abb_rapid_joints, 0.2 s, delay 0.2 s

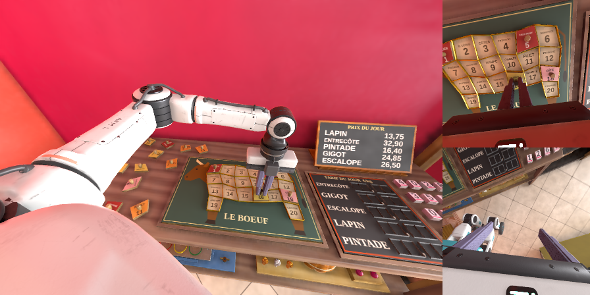R joints -5 115 31 109 -57 103 -149, 335 -382 269, 0 0 -100, 0 -100 0, 128. L joints 93 31 -96 96 93 -86 93, 470 122 39, -1 0 -100, 48 -88 -1, 11. Torso joints 265. Base. Head 36 38. Camera 140 51 467, 64 46 -62, 59 -81 0
T_ROB_R: MoveAbsJ [-4.7,115.0,30.7,109.3,-57.2,103.3,-148.7], vmax, fine, tool0;
T_ROB_R: g_MoveTo 128.0;
T_ROB_L: MoveAbsJ [93.0,30.8,-96.0,95.5,92.8,-85.6,92.8], vmax, fine, tool0;
T_ROB_L: g_MoveTo 11.3;
Set_torso [265.3];
Set_base [0.0,0.0,0.0];
Set_head [36.0,38.0];

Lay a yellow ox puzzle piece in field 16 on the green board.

T_ROB_L: MoveAbsJ [93.0,30.8,-96.2,95.9,92.2,-85.5,93.2], vmax, fine, tool0;
T_ROB_L: g_MoveTo 28.3;
Set_head [35.8,38.0];
